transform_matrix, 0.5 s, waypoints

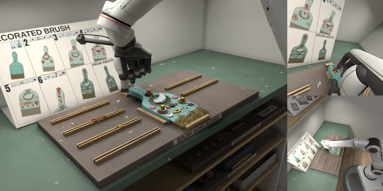R 628 -387 859, 1 -4 -100, 29 -96 4, 22, tips 25 48 154, 20 120 163, 9 62 105, -14 57 93, -31 55 84. Base. Camera 182 321 1205, 44 -80 -41, -89 -46 -4
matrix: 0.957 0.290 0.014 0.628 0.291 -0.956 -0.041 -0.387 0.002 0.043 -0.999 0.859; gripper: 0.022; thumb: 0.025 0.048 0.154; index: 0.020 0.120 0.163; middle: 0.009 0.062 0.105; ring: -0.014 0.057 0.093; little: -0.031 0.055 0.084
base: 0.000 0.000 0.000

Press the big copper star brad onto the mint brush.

matrix: 0.787 0.616 0.026 0.622 0.616 -0.787 -0.030 -0.318 0.002 0.040 -0.999 0.861; gripper: 0.011; thumb: 0.025 0.048 0.152; index: 0.023 0.094 0.161; middle: 0.009 0.062 0.101; ring: -0.014 0.058 0.090; little: -0.030 0.056 0.081
base: 0.000 0.001 0.003
